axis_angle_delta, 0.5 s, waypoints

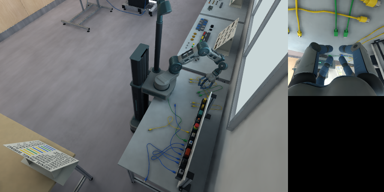R 415 162 103, -43 -43 -79, 11 -90 43, 33, tips 0 -26 157, 26 0 157, 0 27 158, -26 0 157. Base. Camera 358 -1026 1385, -25 54 -81, 91 42 -1

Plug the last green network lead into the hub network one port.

position: -0.3 -0.3 -7.3; rotation: -0.71 0.71 -0.04 12.4; gripper: 3.3; index: 0.0 0.0 0.0; middle: 0.0 0.0 0.0; ring: 0.0 0.0 0.0
